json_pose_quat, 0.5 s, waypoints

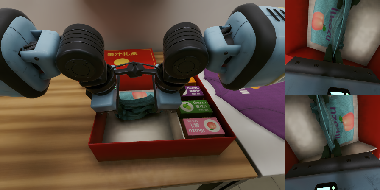R 497 -58 50, 27 13 -95, 96 0 27, 9. L 498 56 51, 28 -14 -95, -96 -1 -28, 7. Base. Head -3 43. Camera 229 -4 347, 73 -4 -68, -5 -100 0
{"right": {"position": [0.497, -0.058, 0.050], "rotation": [0.052, 0.691, 0.707, 0.143], "gripper": 0.009}, "left": {"position": [0.498, 0.056, 0.051], "rotation": [0.049, -0.694, 0.703, -0.150], "gripper": 0.007}, "base": [0.000, 0.000, 0.000], "head": [-0.049, 0.750]}

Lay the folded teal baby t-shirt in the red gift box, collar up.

{"right": {"position": [0.495, -0.058, 0.045], "rotation": [0.052, 0.693, 0.705, 0.142], "gripper": 0.005}, "left": {"position": [0.496, 0.055, 0.045], "rotation": [0.048, -0.694, 0.703, -0.149]}, "base": [0.000, 0.000, 0.001]}
